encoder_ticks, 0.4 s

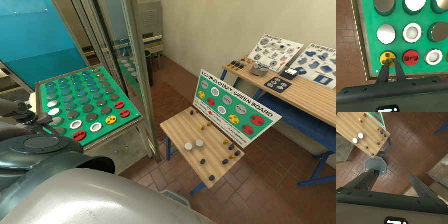R joints 130 75 -95 139 -58 104 -113, 332 -358 485, 0 0 -100, 0 -100 0, 128. L joints 44 109 -102 86 120 -37 28, 145 813 111, 1 -1 -100, 93 -37 1, 19. Torso joints 942. Base. Head 25 50. Camera 122 34 763, 58 27 -77, 42 -91 0
3531,2906,963,3625,1394,3229,760,128,2549,3284,883,3023,3409,1624,2369,19,942,0,0,2048,2333,2616

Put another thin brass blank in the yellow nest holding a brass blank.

3531,2907,963,3625,1393,3230,760,128,2574,3248,819,2963,3460,1650,2314,0,942,0,0,2048,2333,2616
